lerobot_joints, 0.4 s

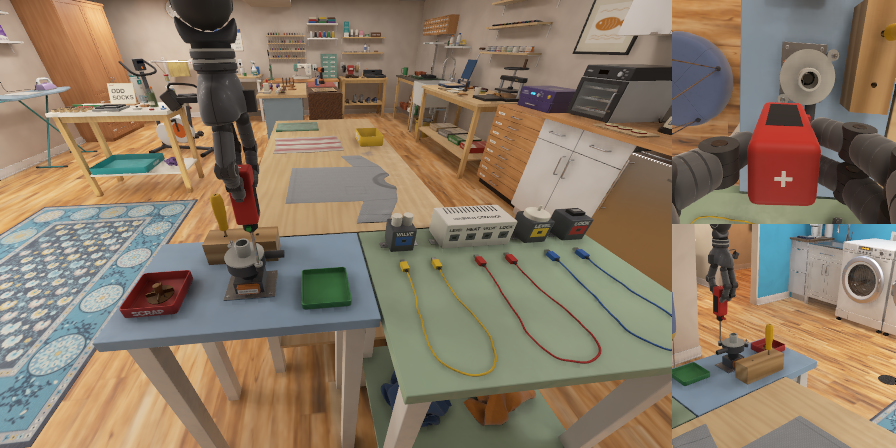R joints 156 1 -127 105 -36 56 -164, 596 144 294, -1 0 -100, 100 6 -1, 35, tips 0 -30 175, 15 27 178, -15 28 178. Torso joints 526. Base. Camera 142 -7 502, 83 -4 -55, -5 -100 0
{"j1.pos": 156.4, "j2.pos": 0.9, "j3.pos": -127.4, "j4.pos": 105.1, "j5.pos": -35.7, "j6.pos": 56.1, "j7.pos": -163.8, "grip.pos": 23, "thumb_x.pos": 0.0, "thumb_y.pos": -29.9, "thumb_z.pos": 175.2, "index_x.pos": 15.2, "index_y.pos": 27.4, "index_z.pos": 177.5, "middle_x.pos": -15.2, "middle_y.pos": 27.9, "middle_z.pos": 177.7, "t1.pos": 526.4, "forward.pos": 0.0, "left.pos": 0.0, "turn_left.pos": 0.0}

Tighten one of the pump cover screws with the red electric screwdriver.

{"j1.pos": 155.9, "j2.pos": 0.8, "j3.pos": -127.4, "j4.pos": 105.4, "j5.pos": -35.7, "j6.pos": 55.5, "j7.pos": -163.3, "grip.pos": 13, "thumb_x.pos": 0.0, "thumb_y.pos": 2.0, "thumb_z.pos": 161.9, "index_x.pos": 15.2, "index_y.pos": 1.6, "index_z.pos": 167.9, "middle_x.pos": -15.2, "middle_y.pos": 1.5, "middle_z.pos": 168.0, "t1.pos": 525.8, "forward.pos": 0.0, "left.pos": -0.2, "turn_left.pos": 0.0}
